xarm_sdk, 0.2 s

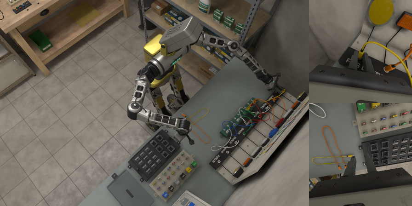R 471 -330 1027, 0 0 -100, 0 -100 0, 28. L 728 476 899, 84 23 -48, 26 -96 0, 16. Base. Camera 726 -736 2469, -34 29 -89, 71 70 -5
right.set_servo_cartesian([470.5, -330.2, 1027.0, 180.0, -0.1, 0.0])
right.set_gripper_position(214)
left.set_servo_cartesian([728.4, 475.9, 899.3, 179.6, -61.0, 15.7])
left.set_gripper_position(120)
base.move(0.0, 0.0, 0.0)

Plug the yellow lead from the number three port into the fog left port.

right.set_servo_cartesian([470.1, -330.1, 1027.3, 180.0, -0.1, 0.0])
left.set_servo_cartesian([727.5, 476.0, 901.1, 179.6, -61.0, 15.7])
left.set_gripper_position(236)
base.move(0.1, 0.1, 0.0)
